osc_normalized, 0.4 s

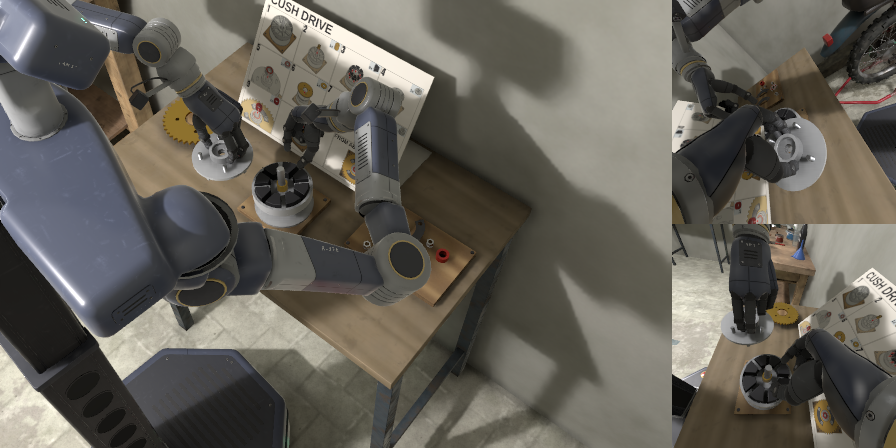R 431 0 172, -42 7 -91, 20 98 -2, 21, tips 15 21 124, 15 71 125, 7 44 68, -10 41 60, -22 40 54. L 339 111 166, -1 0 -100, -28 96 0, 41, tips 15 -18 125, 24 -73 126, 6 -74 125, -10 -41 57, -22 -41 51. Base. Camera -115 -685 1226, 39 40 -83, 72 -69 0

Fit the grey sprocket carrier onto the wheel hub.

[0.087, -0.524, -0.240, -0.076, -0.251, -0.290, 0.55, 0.000, 0.000, 0.000, 0.000, 0.000, 0.000, 0.000, -0.001, 0.032, 0.001, 0.006, 0.023, -0.004, 0.001, 0.006, 0.306, -0.421, 0.130, 0.009, -0.002, -0.187, 0.47, 0.000, 0.000, 0.000, 0.000, 0.000, 0.000, 0.000, 0.000, 0.000, 0.002, -0.011, -0.005, -0.004, -0.011, -0.010, 0.000, 0.000, 0.000]
